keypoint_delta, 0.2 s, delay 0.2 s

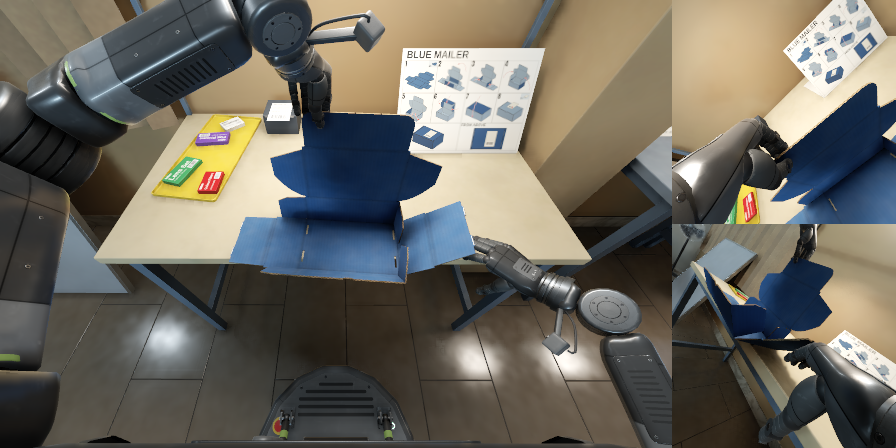R 297 527 267, -35 85 39, -56 -53 63, 96, tips 15 -12 123, 21 104 125, 4 106 125, -13 106 122, -28 104 102. L -31 262 434, 1 100 2, -18 2 -98, 0, tips 18 -46 121, 21 -58 125, 4 -57 125, -13 -56 123, -28 -55 109. Base. Head 0 49. Camera 1335, 0 80 60, 100 0 0

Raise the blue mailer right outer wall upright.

R494487506471494476493506481t500507502i500495501m500495500r500495500l500497502 L501508504498499495498500495t500481490i498516493m500504499r500501500 B500500500
